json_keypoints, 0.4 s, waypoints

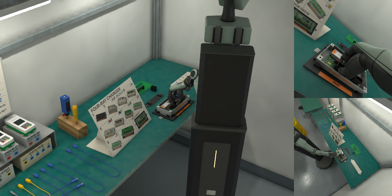R 448 233 62, -1 3 -100, 41 91 3, 11, tips 19 40 148, 31 72 149, 7 70 150, -13 52 67. Base. Camera -1692 157 1428, 84 10 -53, 12 -99 0
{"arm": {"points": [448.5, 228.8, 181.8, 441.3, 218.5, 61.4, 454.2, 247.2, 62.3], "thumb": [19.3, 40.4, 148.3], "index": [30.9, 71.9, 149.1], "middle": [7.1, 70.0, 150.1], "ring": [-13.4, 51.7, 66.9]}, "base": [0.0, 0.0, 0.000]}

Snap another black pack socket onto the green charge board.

{"arm": {"points": [446.9, 227.1, 169.0, 442.3, 222.2, 48.8, 450.5, 240.4, 49.4], "thumb": [22.8, 75.4, 133.3], "index": [28.3, 55.9, 142.5], "middle": [6.5, 50.3, 140.2], "ring": [-13.4, 51.8, 66.8]}}
